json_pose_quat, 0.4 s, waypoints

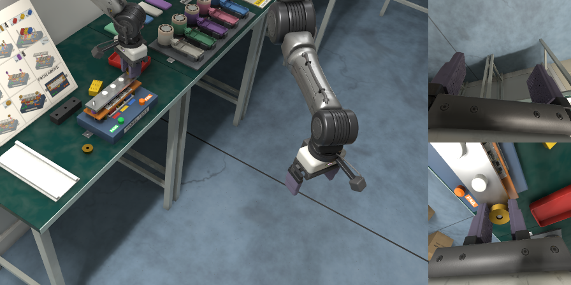R -96 -89 111, 0 0 -100, -97 -24 0, 27. L 513 104 212, 0 0 -100, 0 -100 0, 94. Base. Camera 906 -474 1022, -53 39 -75, 48 87 12
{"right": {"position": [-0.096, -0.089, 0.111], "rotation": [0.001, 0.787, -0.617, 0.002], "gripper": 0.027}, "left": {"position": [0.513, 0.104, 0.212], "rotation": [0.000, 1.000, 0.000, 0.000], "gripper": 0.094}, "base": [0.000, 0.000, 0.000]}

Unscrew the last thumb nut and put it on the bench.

{"right": {"position": [-0.096, -0.087, 0.111], "rotation": [0.000, 0.982, -0.188, 0.002], "gripper": 0.016}, "left": {"position": [0.512, 0.105, 0.212]}}
